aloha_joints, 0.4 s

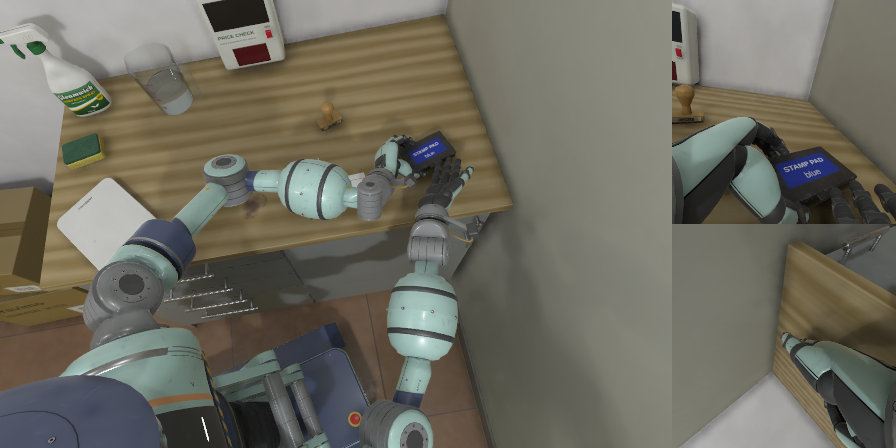R joints 66 -13 -68 48 -138 11 -7, 688 304 138, 35 82 46, 51 25 -82, 30, tips 56 104 74, 26 144 97, 5 153 102, -17 148 93. L joints 49 47 -53 101 3 -90 135, 665 368 20, 72 -1 -69, -12 -99 -12, 65, tips 20 -8 125, 25 -87 125, 6 -90 126, -10 -43 56. Torso joints 369. Camera 355 -62 871, 8 39 -92, 91 -41 -9
[0.849, 0.822, -0.931, 1.766, 0.054, -1.568, 2.359, 0.68, 0.020, -0.008, 0.125, 0.025, -0.087, 0.125, 0.006, -0.090, 0.126, -0.010, -0.043, 0.056, 1.155, -0.234, -1.191, 0.846, -2.417, 0.186, -0.119, 0.31, 0.056, 0.104, 0.074, 0.026, 0.144, 0.097, 0.005, 0.153, 0.102, -0.017, 0.148, 0.093, 0.369]

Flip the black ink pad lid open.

[0.842, 0.815, -0.940, 1.749, 0.053, -1.553, 2.355, 0.52, 0.012, -0.039, 0.119, 0.021, -0.069, 0.124, 0.008, -0.070, 0.122, -0.010, -0.043, 0.056, 1.162, -0.243, -1.201, 0.831, -2.393, 0.155, -0.117, 0.31, 0.056, 0.104, 0.074, 0.026, 0.144, 0.097, 0.005, 0.153, 0.102, -0.020, 0.132, 0.110, 0.369]
